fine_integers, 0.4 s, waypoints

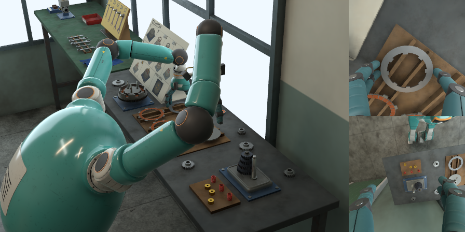R 397 -187 360, 0 0 -100, 0 100 0, 126, tips 0 -75 146, 12 74 147, -12 74 147. L 525 450 25, 1 0 -100, 62 -79 0, 112, tips 0 65 146, 12 -64 147, -12 -64 147. Base. Camera -108 -1412 1070, 27 83 -49, 94 -33 -4
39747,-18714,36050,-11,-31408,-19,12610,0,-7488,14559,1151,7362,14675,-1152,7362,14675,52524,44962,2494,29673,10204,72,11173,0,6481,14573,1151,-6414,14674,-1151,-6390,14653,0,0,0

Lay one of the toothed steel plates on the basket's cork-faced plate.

39746,-18717,36050,-7,-31407,-19,12610,0,-7487,14560,1151,7360,14675,-1151,7360,14675,52524,44964,2517,29671,10206,74,9947,0,6112,14569,1151,-5622,14673,-1152,-5747,14645,-9,10,0
